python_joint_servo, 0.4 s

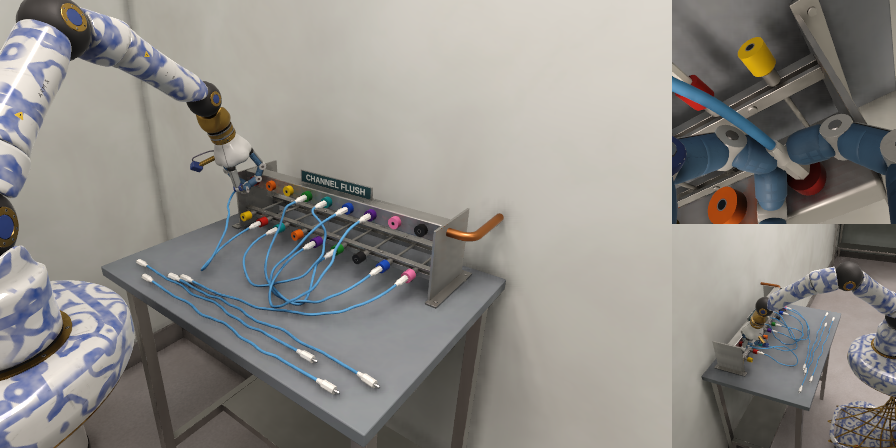R joints -39 46 -27 81 18 32 -20, 668 209 129, 43 1 -90, 77 52 37, 8, tips 0 -12 131, 15 2 132, -8 -4 130. Torso joints 551. Base. Camera -45 -648 511, 71 58 -41, 63 -78 0
arm.servo_j([-0.684, 0.811, -0.464, 1.422, 0.307, 0.563, -0.350])
arm.gripper.move(0.008)
arm.move_thumb(0.000, -0.012, 0.131)
arm.move_index(0.015, 0.002, 0.132)
arm.move_middle(-0.008, -0.004, 0.130)
torso.move(0.551)
base.move(0.000, 0.000, 0.000)

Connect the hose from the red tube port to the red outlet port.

arm.servo_j([-0.694, 0.825, -0.482, 1.397, 0.306, 0.576, -0.317])
arm.gripper.move(0.013)
arm.move_thumb(0.000, 0.008, 0.117)
arm.move_index(-0.014, -0.009, 0.106)
arm.move_middle(0.015, -0.008, 0.108)
